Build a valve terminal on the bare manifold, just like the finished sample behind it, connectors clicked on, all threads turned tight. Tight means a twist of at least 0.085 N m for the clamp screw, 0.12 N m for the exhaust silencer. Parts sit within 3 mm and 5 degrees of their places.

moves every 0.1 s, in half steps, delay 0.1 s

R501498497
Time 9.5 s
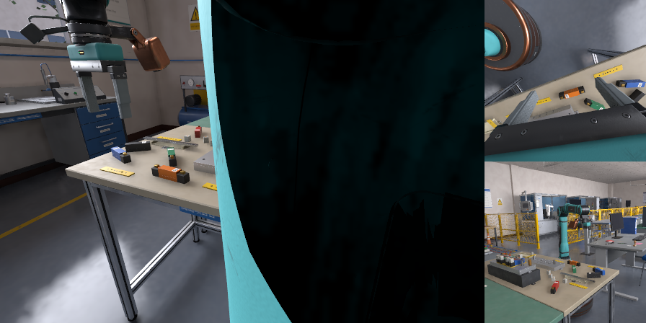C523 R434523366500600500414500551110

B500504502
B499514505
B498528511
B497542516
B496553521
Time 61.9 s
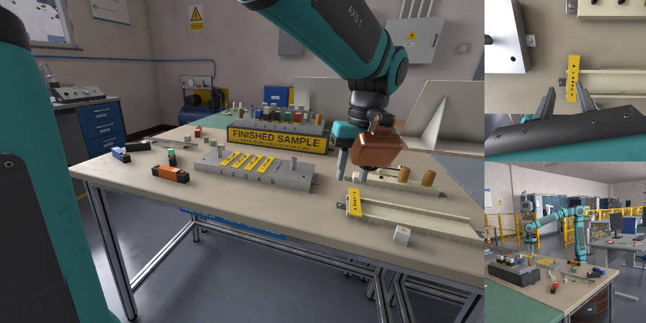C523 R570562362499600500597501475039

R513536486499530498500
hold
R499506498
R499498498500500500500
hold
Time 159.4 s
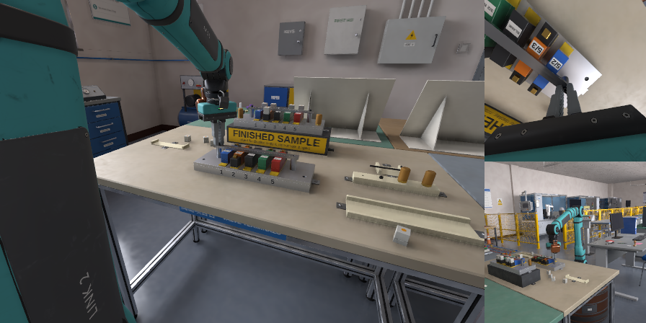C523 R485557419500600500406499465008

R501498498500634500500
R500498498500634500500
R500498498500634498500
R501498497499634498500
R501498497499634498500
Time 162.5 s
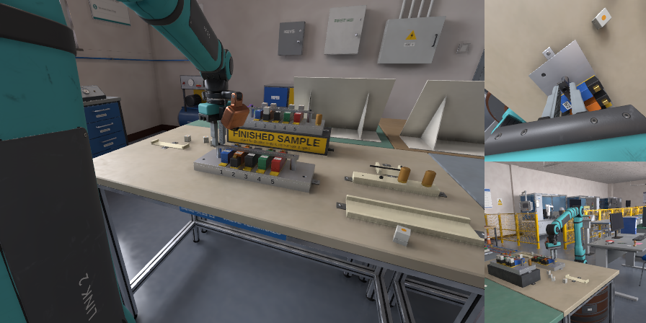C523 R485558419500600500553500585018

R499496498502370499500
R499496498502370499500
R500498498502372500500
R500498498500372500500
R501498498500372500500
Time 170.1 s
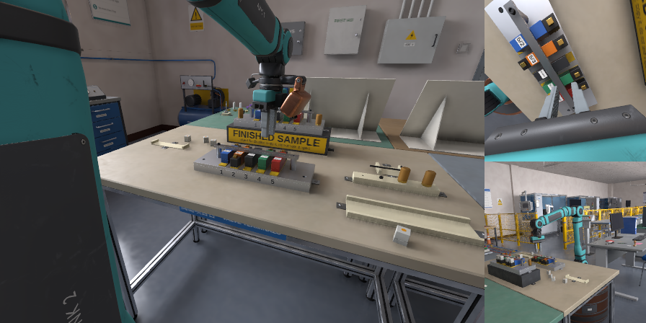C523 R530547407499600500548500588025

R633498463499414498500
R633500463499414498500
R634502463500412498500
R635506463500412498500
R634508464500412498500
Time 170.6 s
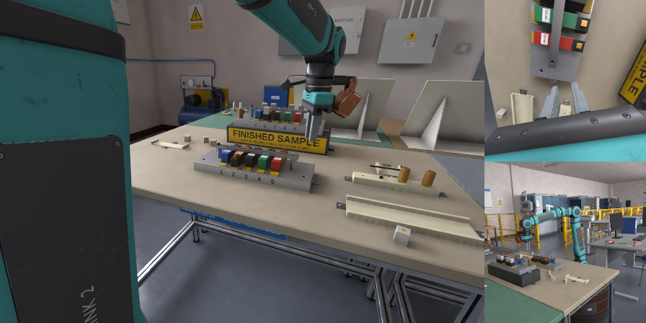C523 R559547400499600500483500599025

R632514465500414498500
R630520465501412498500
R627532466501414498500
R622544467501416498500
R603556470500428497500
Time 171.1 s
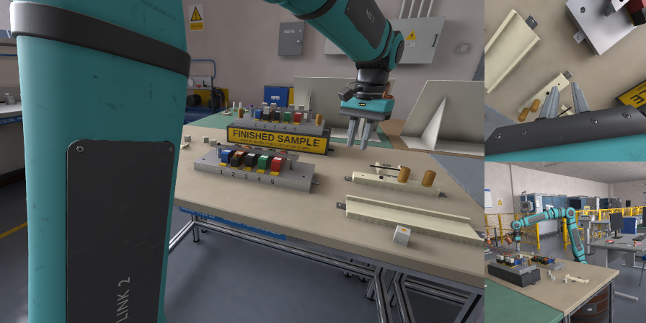C523 R589552392499600500425499566025

R580564476500442497500
R547562485499460498500
R523554493499476498500
R506532498499488498500
R499512498
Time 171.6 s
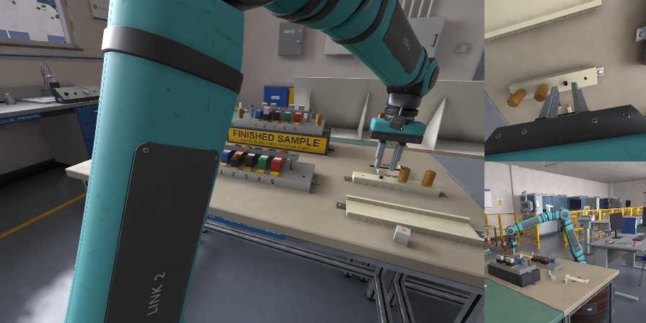C523 R603566388499600500406500535025

R497500499
hold
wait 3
R496496499
hold
hold
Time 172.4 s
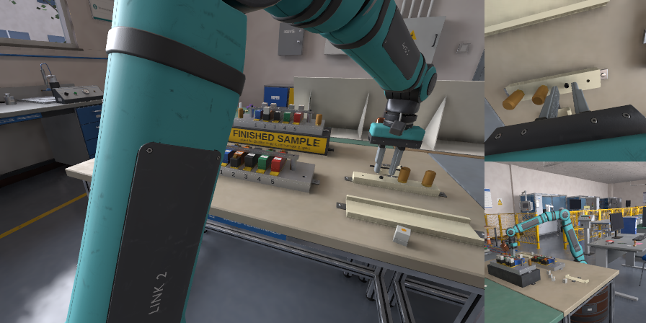C523 R603567388500600500406500534025

hold
R496506501
R497514503
R497520503
R498518501
R497512499503500501500
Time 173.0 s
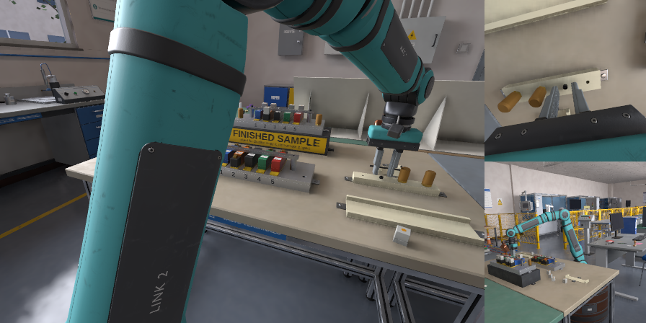C523 R603569389500600500406500534025

R497506499
hold
R497500499500500500475
hold
hold
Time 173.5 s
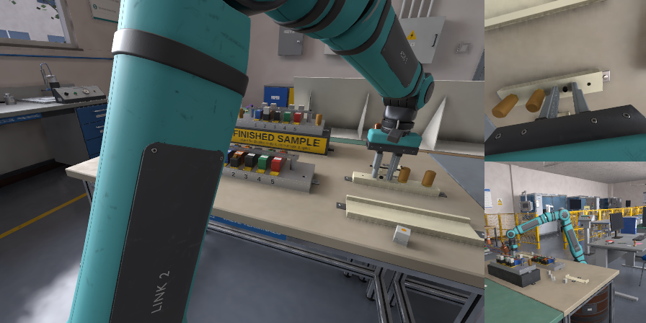C523 R603571389499600501406499534009

hold
R499494498
R497474499
R497448499
R497414499499498498500
R496398499499494498500
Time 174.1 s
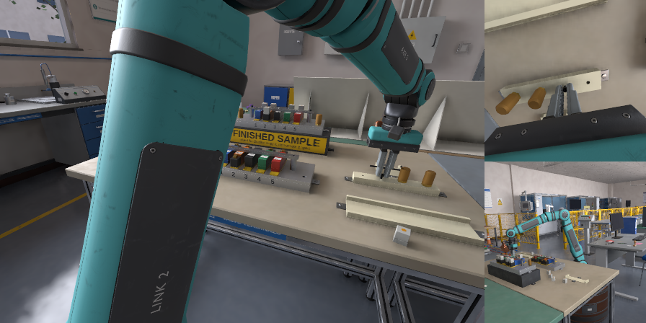C523 R603566389499600501406499534008

R482404502500476500500
R463424504500456500500
R447452506500434500500
R438470506500422500500
R432484508500416500500
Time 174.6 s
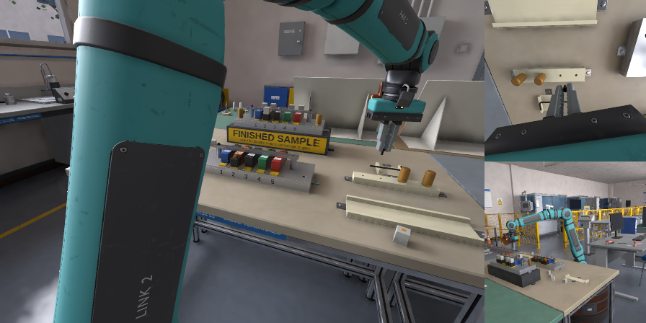C523 R596549390500600500400500505008

R432492507500414502500
R432494508500414502500
R433496508499412502500
R433496507500412500500
R432496507500412500500
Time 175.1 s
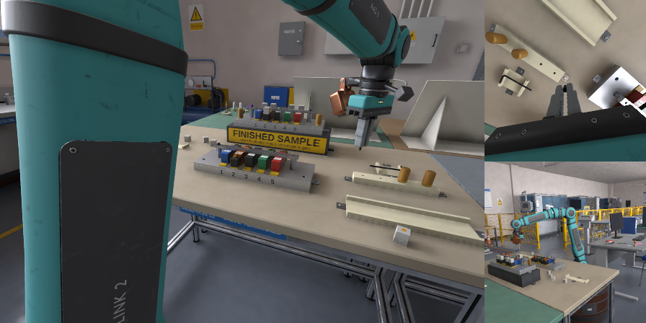C523 R582548392500600500419499441008

R432498506500414500500
R433498507500414500500
R434498507501412502500
R432498508501412502500
R433496508501412502500
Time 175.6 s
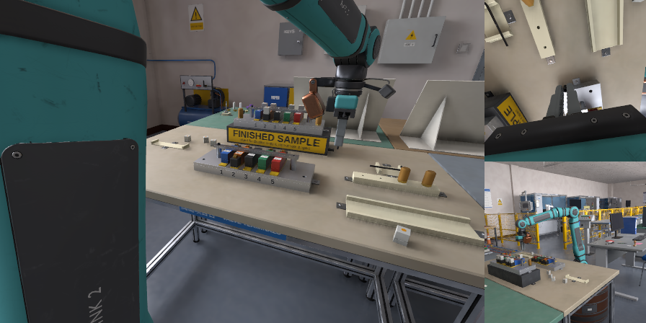C523 R567548393500600500474500403008

R432496507500414500500
R434498508500414500500
R433500507500414500500
R431500508500414500500
R429504508500420500500
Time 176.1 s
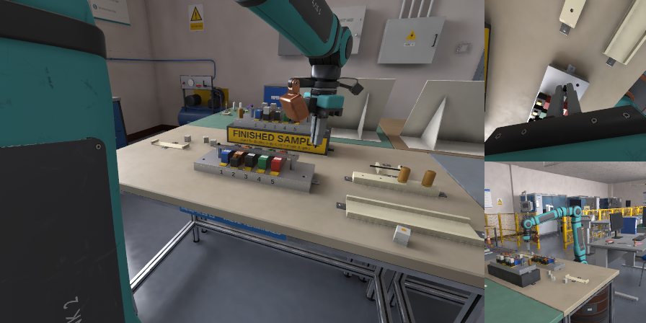C523 R553548395500600500540500409008

R438508506500440500500
R452514506500462500500
R473514501
hold
hold
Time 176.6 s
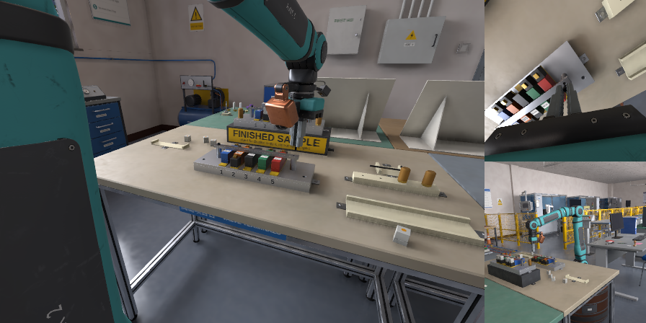C523 R542551397501600500570499429008

hold
R499498499500500500500
hold
R497504500
R499510499501500501500
R499516499
R499518499
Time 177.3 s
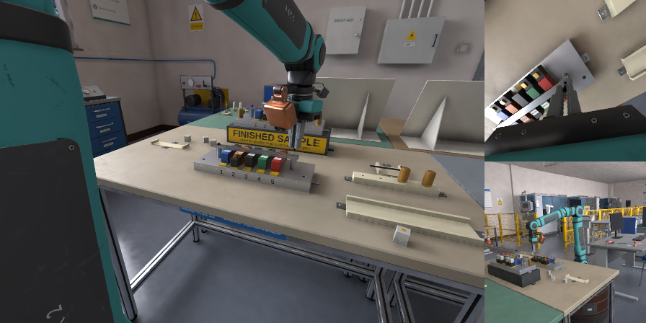C523 R542552397500600500570500429008

R499518499
R499514499
R499510499
R499506499
R499506499
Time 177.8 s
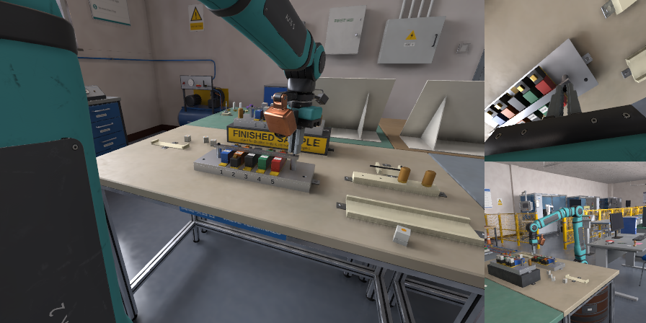C523 R541556397500600500570500429008

R499504499
hold
hold
R499500499500546500500
R499500499500592500500
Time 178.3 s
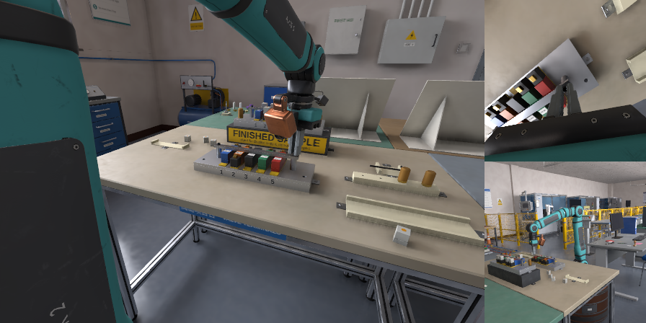C523 R542557396500600500570500428008

R499500499500628500500
R498500499500634500500
R498500499500634500500
R498500500500634500500
R500500498500634500500
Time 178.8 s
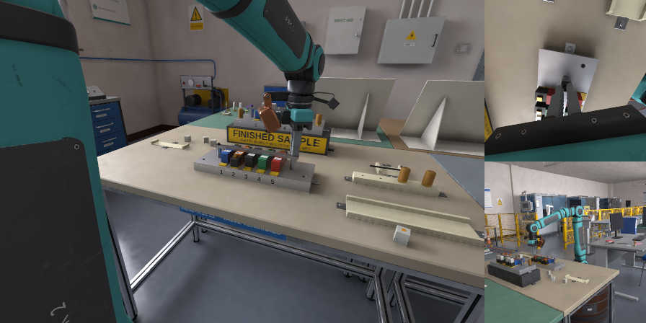C523 R542557397500600500482500402008

R499500498502636499500
R499500498502636499500
R499500498502634499500
R498500499500634500500
R499500497500634500500
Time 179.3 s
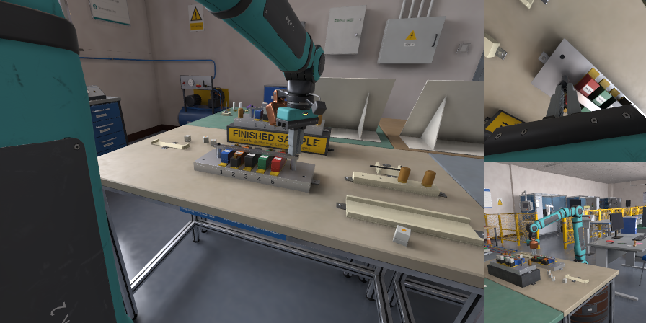C523 R542557397500600500406500465008

R499500498500636500500
R498500498500636500500
R497500496500634500500
R497500497500634500500
R498500497500634500500
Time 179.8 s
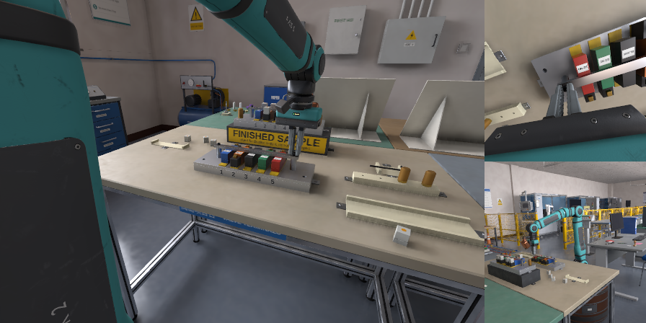C523 R542557397500600500423500563008

R497500497500636500500
R497500498500634500500
R496500499500634500500
R496498497498634502500
R496498498500636502500
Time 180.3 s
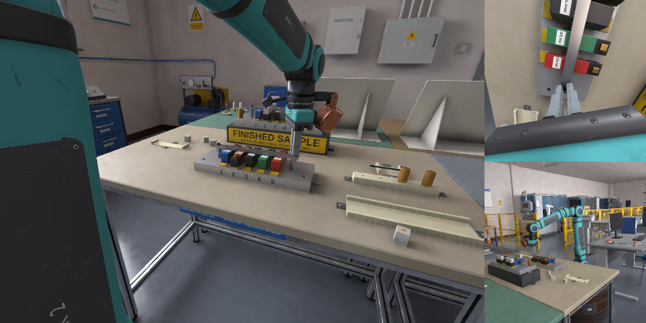C523 R542557397501600500516500599008

R498498499501636502500
R497498499500634500500
R497498500498634501500
R497498500499634502500
R496498498500634500500
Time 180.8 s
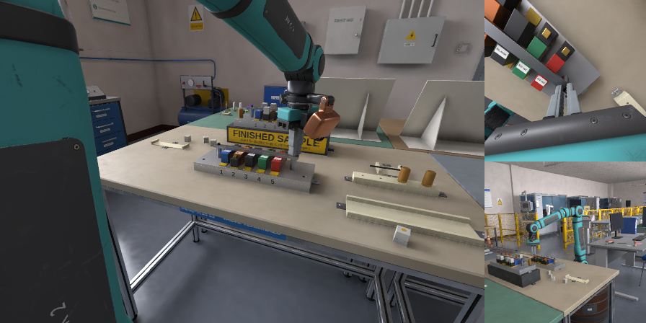C523 R542557396500600500593500536008

R498498499500626500500
R498498500500588500500
R498498500500544502500
hold
hold
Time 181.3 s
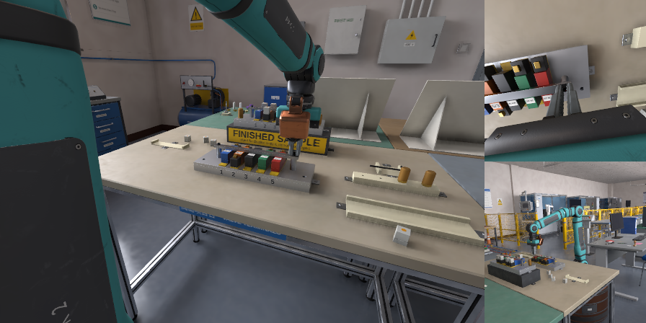C523 R542557396500600499594500467008

hold
R497498499502498499510
hold
hold
hold
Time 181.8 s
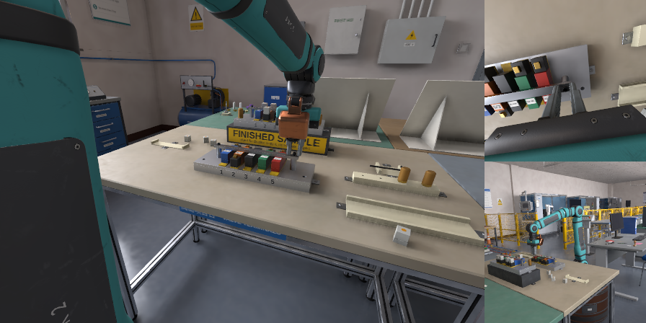C523 R542557397500600500594500467018

R500498500500476500500
R500498500500432500500
R499498498500390500500
R498498498500370500500
R498498498500366500500
R498498500500366500500
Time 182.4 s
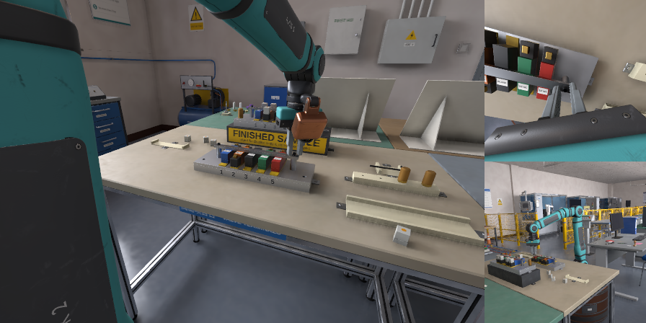C523 R542557397500600500595500531018

R499498497500366500500
R498496499500366500500
R499496499500364500500
R499498498502364499500
R499498498502366499500
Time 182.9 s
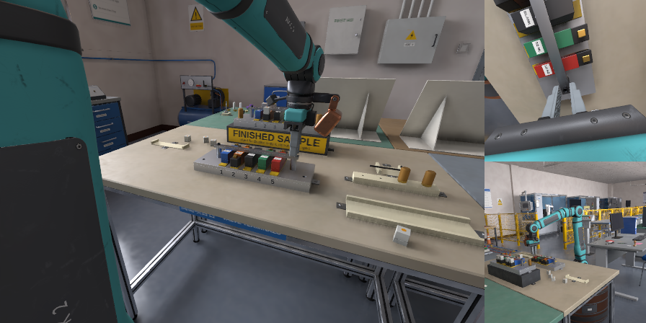C523 R542557397500600499521501598018

R500498498502366500500
R498498500500366500500
R498498499500366500500
R498498499500366500500
R500496497500366500500
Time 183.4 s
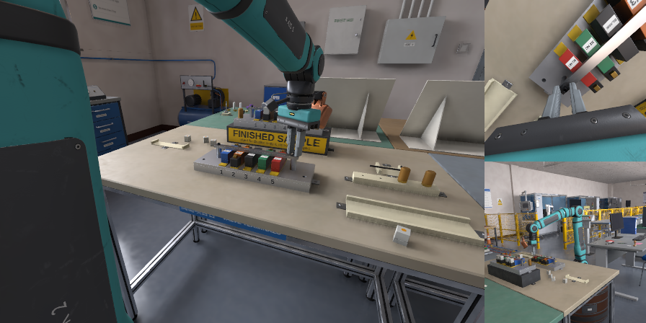C523 R542557397500600500426500567018

R500498497500366500500
R499498498500366500500
R498498498500366502500
R498498500500366502500
R498498498500366500500
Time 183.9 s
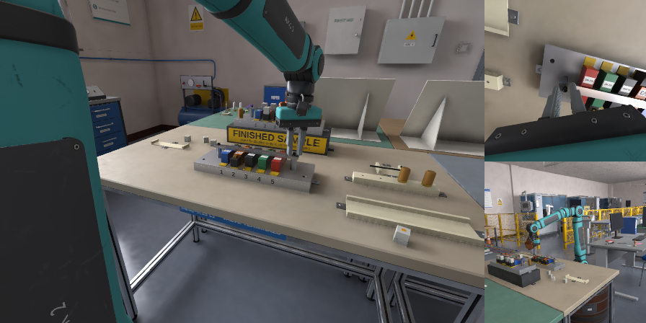C523 R542557397500600500405500470018

R500498500500366500500
R498498499500366500500
R499498499501366501500
R499498498501366502500
R499496498500366500500
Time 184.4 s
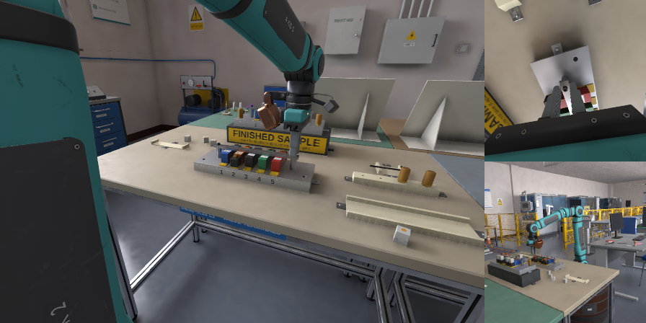C523 R542557397500600501478501403018

R500496498500366500500
R498498498500366500500
R499498498500390500500
R500498500498434499500
hold
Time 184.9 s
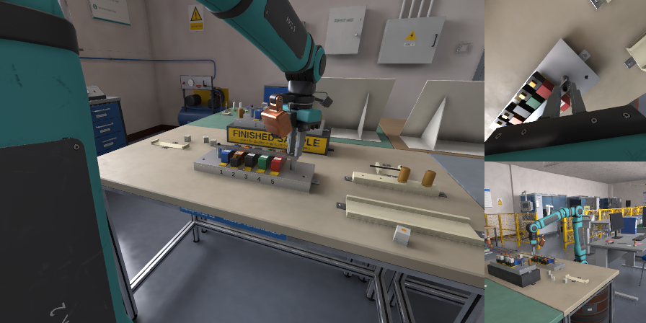C523 R542557396499600500568501426018

hold
hold
hold
R499498499500500500482
hold
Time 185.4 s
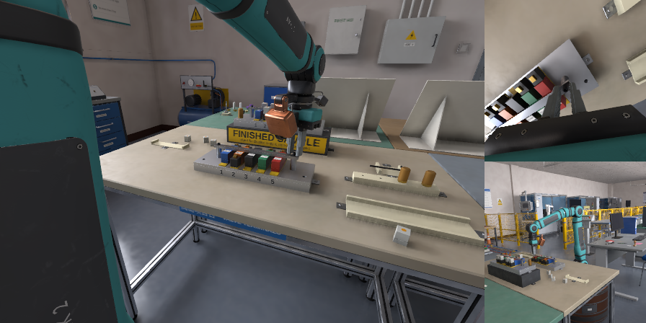C523 R542557397500600499571500430014

hold
hold
R499498499501526499500
R499498499501570499500
R499498499500610500500
R498498499500630500500
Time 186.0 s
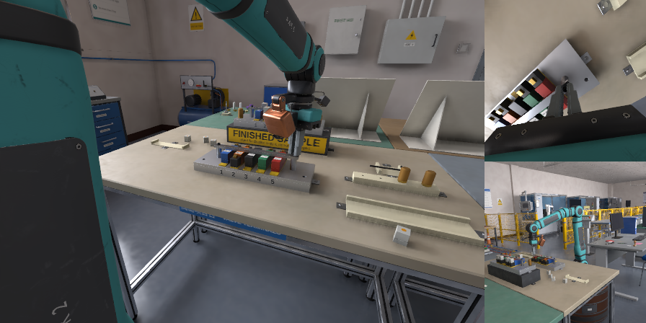C523 R542557397500600500552500415008

R498498499502634501500
R498498500502634500500
R498498500502634500500
R498498500500634500500
R498498501500634500500
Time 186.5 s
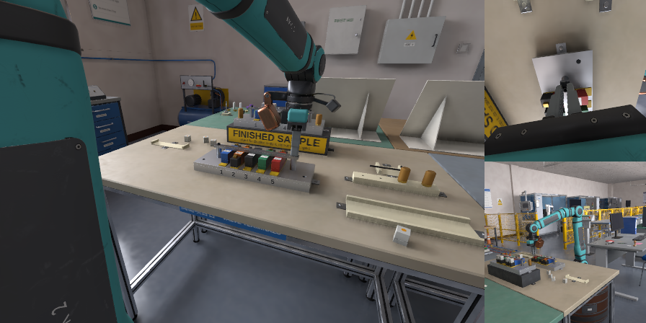C523 R542557397500600500453500412008

R497498499502634499500
R497498500501634499500
R498498499501634498500
R498498499501634498500
R498498500500634498500
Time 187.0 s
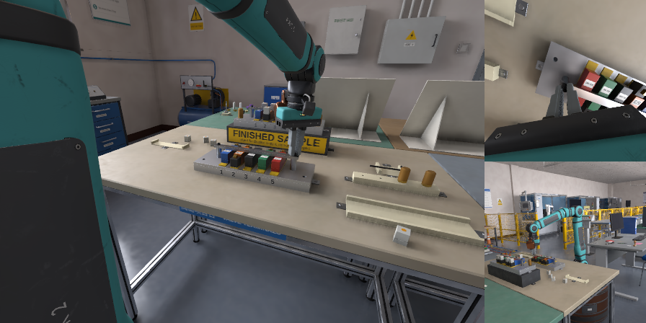C523 R542557397500600500400500496008

R498498500500634498500
R498498501500634500500
R500498500500634500500
R500498500500634500500
R500496500501634498500
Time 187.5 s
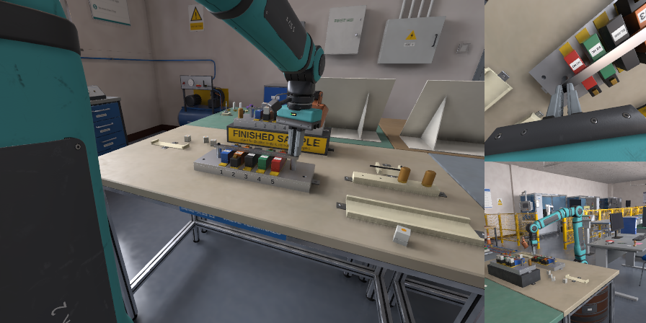C523 R542557397500600500446500584008

R498496499501634498500
R498496499501634498500
R498496500500634500500
R500496500500634500500
R499496498500634500500
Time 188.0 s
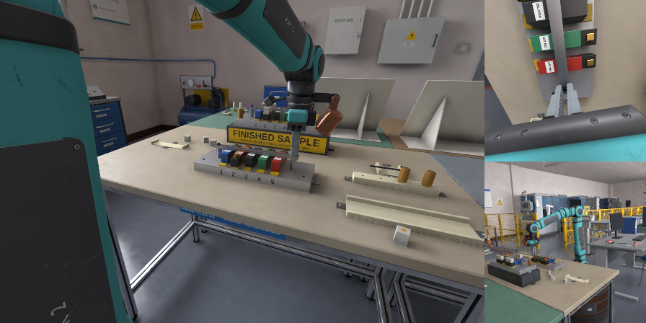C523 R542557397500600500545500589008

R499496498500634500500
R499496499500634500500
R498496499500634500500
R498496499500634500500
R498496500500610500500
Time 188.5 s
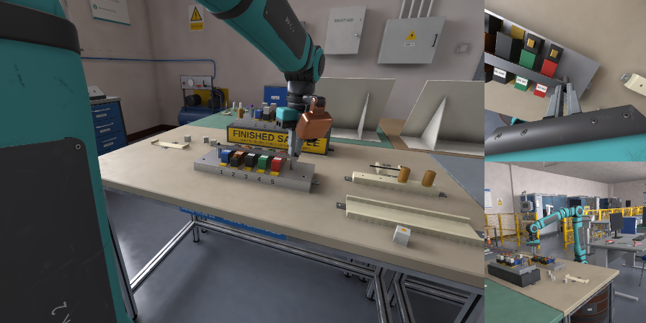C523 R542557397500600500600500506008

R498496498500566500500
hold
hold
hold
R497496499500500500510
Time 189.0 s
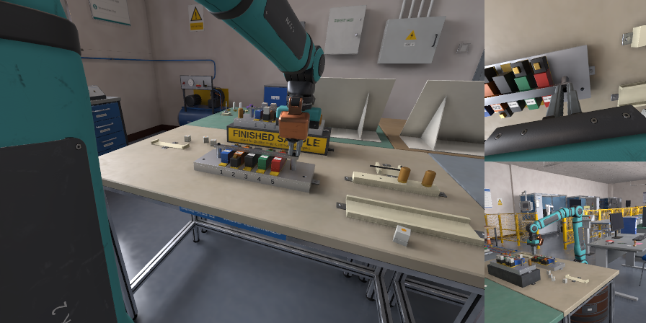C523 R542557397500600500594500467008

R497496499500500500509
hold
hold
R499498498500492500500
R499498498500454500500
R499498498500410500500
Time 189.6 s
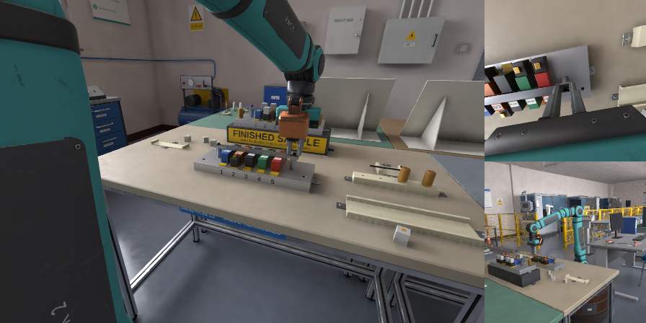C523 R542557397500600500595500470017

R500498500500376500500
R500498500500366500500
R498498498500366500500
R499498497500366500500
R498498499500366500500
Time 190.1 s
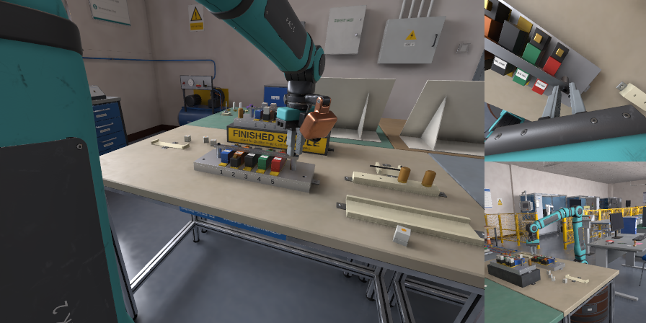C523 R542557397500600500581500559017

R499498499500366500500
R499498498500366500500
R499496498502366499500
R500496498502366500500
R498498498502366500500
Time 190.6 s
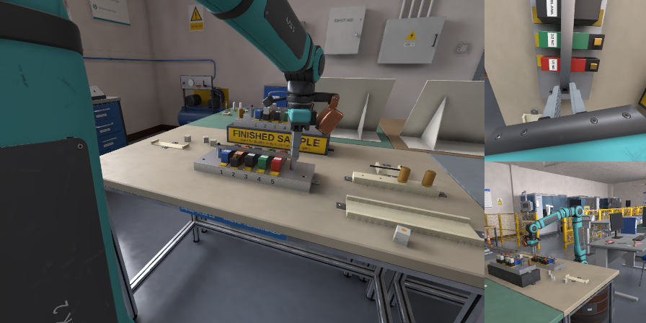C523 R542557397500600500490500599017

R498498498500366500500
R498498499500366500500
R498498499500366500500
R499498499500366500500
R499498498500366500500
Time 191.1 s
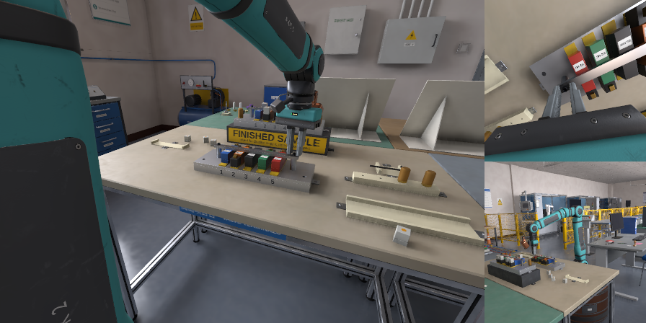C523 R542557397500600500409500541017

R499498498500366500500
R500498498500366502500
R500498498500366502500
R500498500502366501500
R498498499502366501500
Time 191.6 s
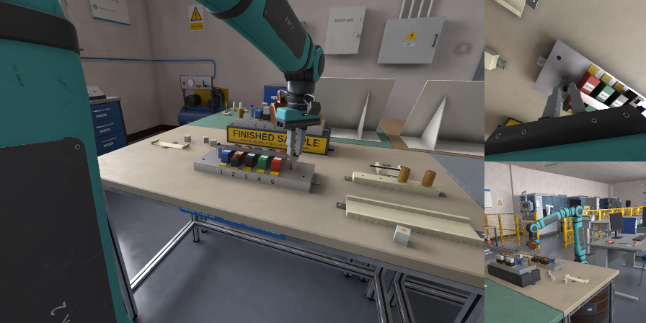C523 R542557397500600500418500442017

R498496499500366500500
R499496498500364500500
R497498499500364500500
R498498498500366500500
R498498498500366500500
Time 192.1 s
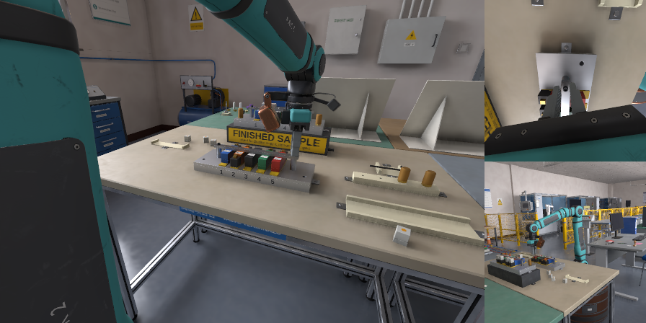C523 R542557397500600501509501400017

R500498500500374500500
R500500500500412500500
hold
R499498499499490499500
hold
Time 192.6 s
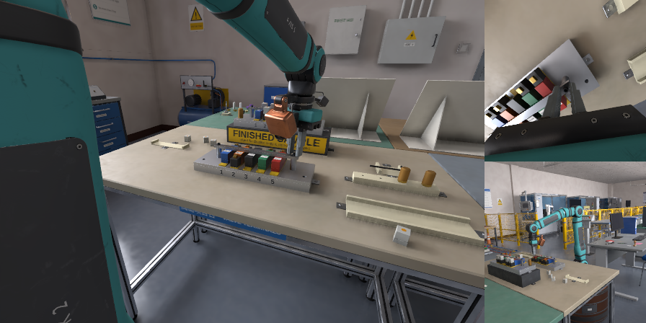C523 R542557397499600500571501430017

hold
R499498499500500500482
hold
hold
hold
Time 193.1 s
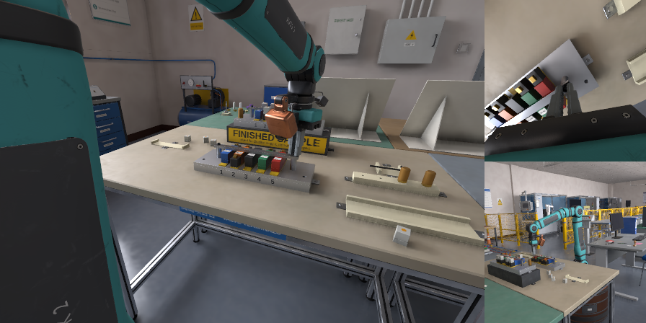C523 R542557397500600500571500430008

R499498499500508500500
R499498499500546500500
R499498499500590500500
R498498499500624500500
R498498499500632500500
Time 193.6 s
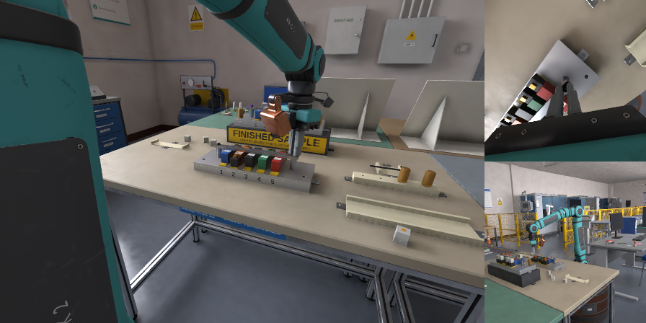C523 R542557397500600499534500406008

R498498499501634498500
R498498500502634498500
R498498500502634500500
R498498501502634499500
R498498501502634499500
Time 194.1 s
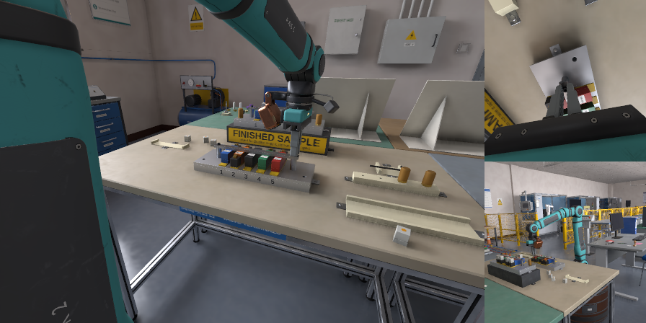C523 R542557396500600500436500423008

R497498500502634499500
R497498500501634498500
R497498501503634499500
R498498501502634499500
R498498500502634500500
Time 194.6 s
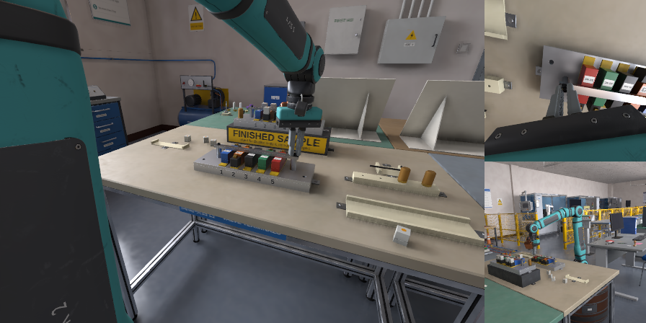C523 R542557396500600500401500516008

R498498500500634500500
R500498500500636500500
R500498500500634500500
R500498500500634497500
R500498500499634497500
